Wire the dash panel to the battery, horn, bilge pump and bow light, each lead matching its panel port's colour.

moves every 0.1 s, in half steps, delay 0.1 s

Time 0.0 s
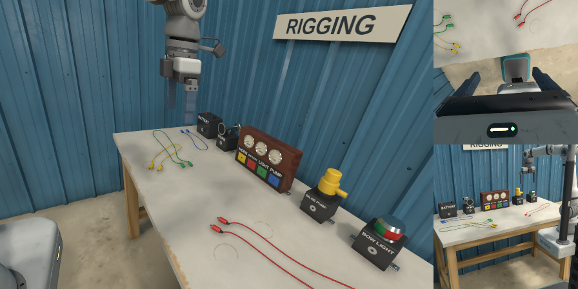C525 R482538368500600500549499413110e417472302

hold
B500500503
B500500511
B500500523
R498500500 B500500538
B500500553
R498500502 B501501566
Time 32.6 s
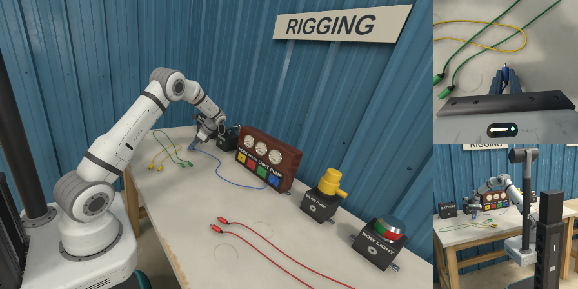C525 R481617487448585507514500599013e464525413

R579458420500556500500
R588472413500558500500
R592486411500558500500
R592492407500558500500
R592496407498558500500
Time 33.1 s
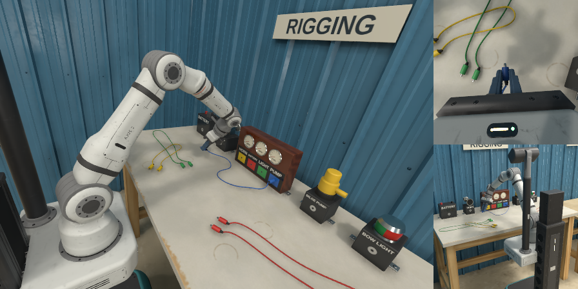C525 R503609465458584533561500579013e465514392

R594498407498558500500
R596498407498558500500
R596498405500558498500
R596498405500560498500
R593500403498560500500
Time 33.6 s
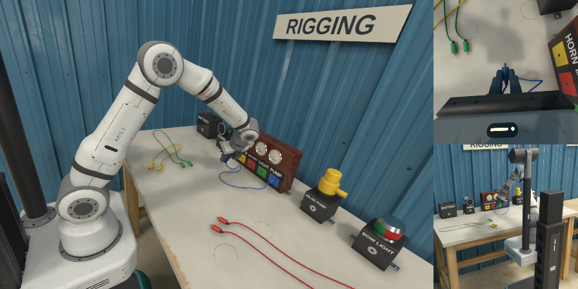C525 R525608442477584549591500542013e467510379

R595500403498558500500
R595500403498558500500
R595500403500558498500
R595500403500560498500
R597500401498560500500
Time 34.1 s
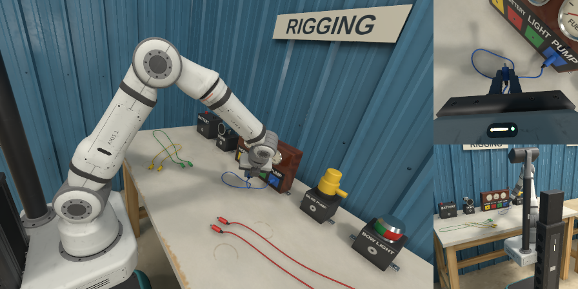C525 R552608413509584553599500484013e470510366

R599502400498560500500
R601504402500558498500
R602510406500558498500
R603516416498556500500
R598524433498552500500
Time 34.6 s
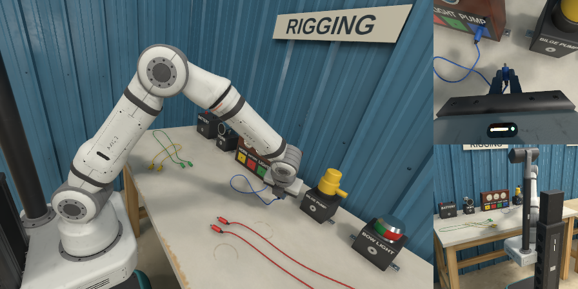C525 R577610387534585541576501435013e479515360

R579528461500540498500
R555528487500526498500
R528518501500512500500
R510506503498504500500
R500500502
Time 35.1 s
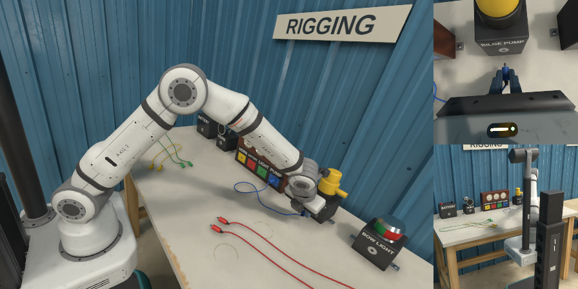C525 R593616379543585530557501418013e486520360

hold
hold
R509498507
R519498514
R524500516
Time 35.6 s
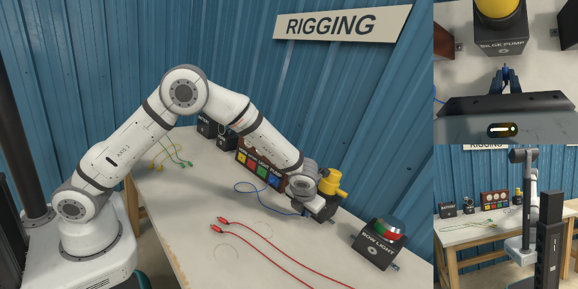C525 R594615380544585530556500417013e488521360

R519500514
R515498513
R515498513
R517500512
R519500512
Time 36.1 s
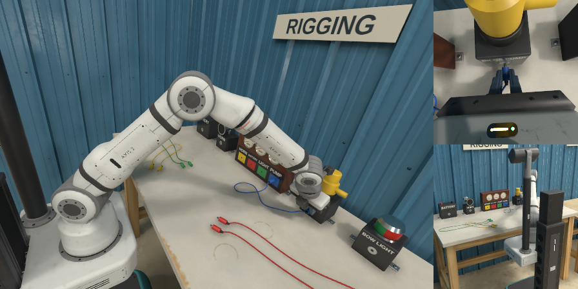C525 R598615383543585529556500417013e491524362

R521502514502500498500
R524502516
R521504514
hold
hold
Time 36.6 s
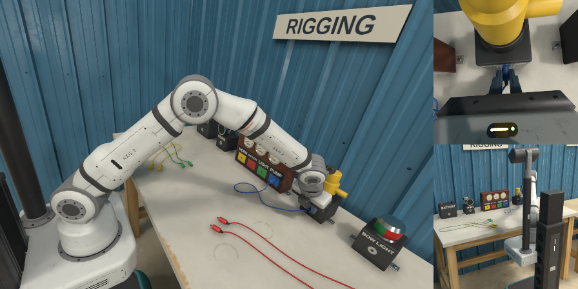C525 R600615385542586529556501417013e492526362

R509502505502500496500
R500500500500500498500
R498500498
hold
hold
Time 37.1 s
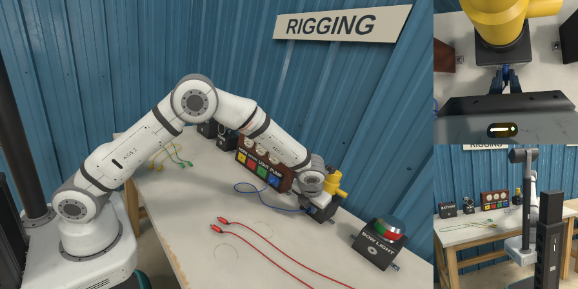C525 R600615385543586529556500417013e491525362

R498500498500500502517
hold
hold
hold
hold
hold
